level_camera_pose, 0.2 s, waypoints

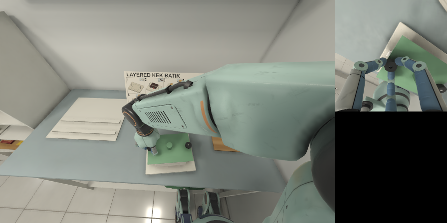R -79 491 203, 0 100 -1, 100 0 8, 23, tips 0 -20 147, 17 9 146, -17 10 147. Base. Camera 1400, 0 76 64, 100 0 0
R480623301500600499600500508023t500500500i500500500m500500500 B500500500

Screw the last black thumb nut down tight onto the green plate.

R481623301500600499592500461008t500509496i486496493m513491493
